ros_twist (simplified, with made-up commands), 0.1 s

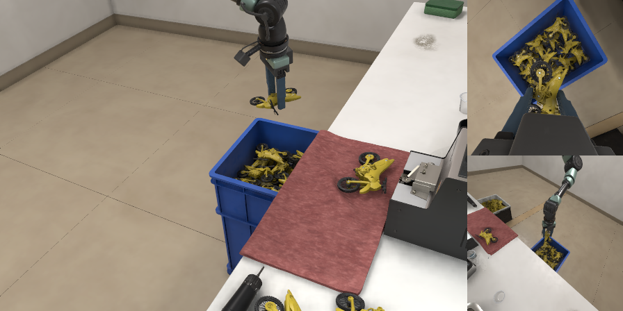R 467 75 729, 6 13 -99, 11 -99 -12, 44. Camera 169 -836 1314, 15 77 -62, 96 -26 -9

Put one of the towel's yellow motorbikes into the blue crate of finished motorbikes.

twist: {linear: {x: -0.001, y: 0.000, z: -0.032}, angular: {x: 0.00, y: 0.00, z: 0.00}}
gripper: {position: 0.038}
